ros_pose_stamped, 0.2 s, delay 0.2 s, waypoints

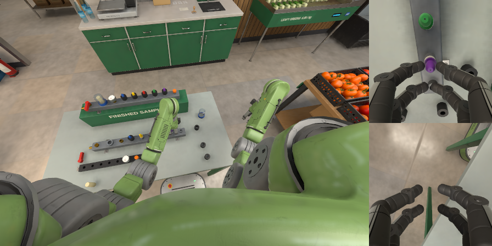R 404 -478 971, 0 0 -100, -42 91 0, 22, tips 18 -19 146, 18 19 147, -18 19 146, -18 -19 146. L 440 -3 911, 0 0 -100, 99 -11 0, 16, tips 18 15 146, 18 -17 146, -18 -10 144, -18 9 144. Base. Head -10 62. Camera 96 -13 1632, 46 -8 -88, -18 -98 0
right_pose: {position: {x: 0.4036, y: -0.4777, z: 0.9709}, orientation: {x: 0.218, y: -0.976, z: -0.001, w: 0.000}}
right_gripper: {position: 0.0224}
right_thumb: {thumb_x: 0.0184, thumb_y: -0.0191, thumb_z: 0.1463}
right_index: {index_x: 0.0184, index_y: 0.0193, index_z: 0.1466}
right_middle: {middle_x: -0.0184, middle_y: 0.0193, middle_z: 0.1464}
right_ring: {ring_x: -0.0184, ring_y: -0.0193, ring_z: 0.1464}
left_pose: {position: {x: 0.4399, y: -0.0029, z: 0.9112}, orientation: {x: 0.747, y: 0.665, z: -0.001, w: 0.000}}
left_gripper: {position: 0.0163}
left_thumb: {thumb_x: 0.0183, thumb_y: 0.0154, thumb_z: 0.1463}
left_index: {index_x: 0.0184, index_y: -0.0169, index_z: 0.1463}
left_middle: {middle_x: -0.0184, middle_y: -0.0103, middle_z: 0.1437}
left_ring: {ring_x: -0.0184, ring_y: 0.0086, ring_z: 0.1441}
base: {forward: 0.0000, left: 0.0000, turn_left: 0.000}
head: {pan: -0.179, tilt: 1.079}

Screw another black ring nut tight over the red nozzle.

right_pose: {position: {x: 0.4036, y: -0.4771, z: 0.9709}, orientation: {x: 0.213, y: -0.977, z: 0.000, w: 0.001}}
right_gripper: {position: 0.0221}
right_thumb: {thumb_x: 0.0184, thumb_y: -0.0192, thumb_z: 0.1463}
right_index: {index_x: 0.0184, index_y: 0.0188, index_z: 0.1465}
right_middle: {middle_x: -0.0184, middle_y: 0.0186, middle_z: 0.1461}
right_ring: {ring_x: -0.0184, ring_y: -0.0180, ring_z: 0.1459}
left_pose: {position: {x: 0.4400, y: -0.0028, z: 0.9146}, orientation: {x: 0.749, y: 0.662, z: 0.001, w: 0.000}}
left_gripper: {position: 0.0224}
left_thumb: {thumb_x: 0.0183, thumb_y: 0.0194, thumb_z: 0.1463}
left_index: {index_x: 0.0184, index_y: -0.0189, index_z: 0.1463}
left_middle: {middle_x: -0.0184, middle_y: -0.0184, middle_z: 0.1463}
left_ring: {ring_x: -0.0184, ring_y: 0.0188, ring_z: 0.1468}
base: {forward: 0.0000, left: 0.0003, turn_left: 0.000}
head: {pan: -0.181, tilt: 1.078}
